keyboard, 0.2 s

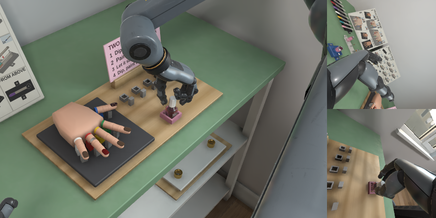R 76 632 701, -1 100 -2, 94 1 33, 28, tips 17 25 124, 25 69 125, 6 69 125, -13 40 67. L -212 436 251, 1 -15 99, 96 -28 -5, 96, tips 17 13 122, 29 -106 123, 6 -107 125, -18 -107 121. Base. Camera 702, 6 69 72, 100 -8 0

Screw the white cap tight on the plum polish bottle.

R> a1 r1 s1 q23
